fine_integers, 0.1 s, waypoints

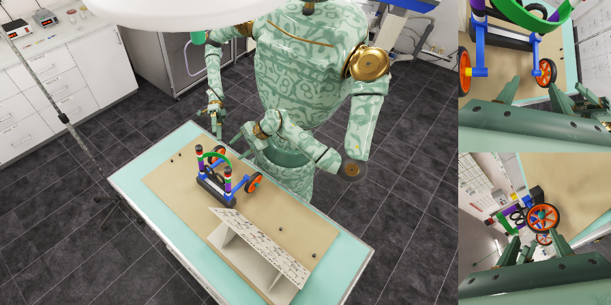R 365 -160 110, 68 70 -23, -32 0 -95, 60. L 388 -23 139, 47 -47 -75, -25 -88 39, 60. Base. Camera 878 424 958, -44 -44 -78, -69 73 -2
36471,-16006,10987,-15973,8683,-3848,5992,38769,-2276,13864,25654,-1832,7399,5967,0,0,0

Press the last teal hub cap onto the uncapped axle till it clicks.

33351,-15930,13859,-15891,8626,-3940,5988,38215,-2334,15129,25679,-1826,7388,5967,-47,2,-9
